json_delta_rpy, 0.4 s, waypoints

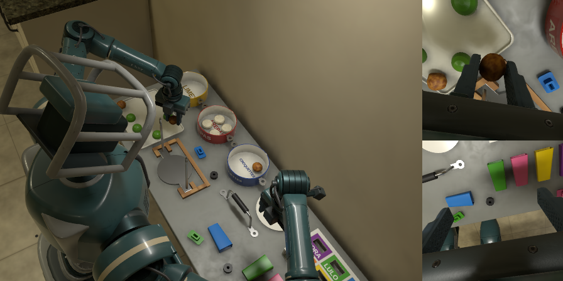R 401 -239 246, 0 0 -100, -3 -100 0, 110. L 405 329 77, 0 1 -100, 58 -82 -1, 32. Base. Camera -15 -524 1214, 34 50 -80, 85 -52 4

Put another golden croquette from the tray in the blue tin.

{"right": {"position": {"x": -0.1, "y": -0.1, "z": 0.4}}, "left": {"position": {"x": 86.2, "y": -125.9, "z": 14.7}, "rotation": {"roll": -0.1, "pitch": -0.2, "yaw": 8.0}, "grip": 0.28}}
